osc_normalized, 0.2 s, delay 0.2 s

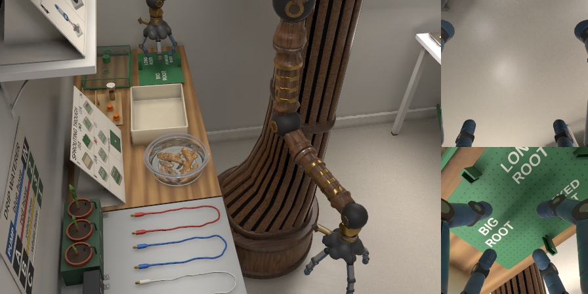R 433 -545 885, 0 0 -100, -100 5 0, 88, tips 0 -54 179, 54 0 179, 0 54 179, -54 0 179. L -43 678 717, 0 0 -100, 0 -100 0, 195, tips 0 110 179, 110 0 179, 0 -110 179, -110 0 179. Base. Camera 586 1460 2138, -17 -71 -69, -98 21 2

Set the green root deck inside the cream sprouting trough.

[0.003, -0.006, -0.152, 0.000, 0.000, 0.000, 0.10, 0.000, 0.000, 0.000, 0.000, 0.000, 0.000, 0.000, 0.000, 0.000, 0.000, 0.000, 0.000, 0.000, 0.000, 0.000, 0.000, 0.000, 0.000, -1.00, 0.000, 0.000, 0.000, 0.000, 0.000, 0.000, 0.000, 0.000, 0.000, 0.000, 0.000, 0.000, 0.000, 0.000, 0.000]
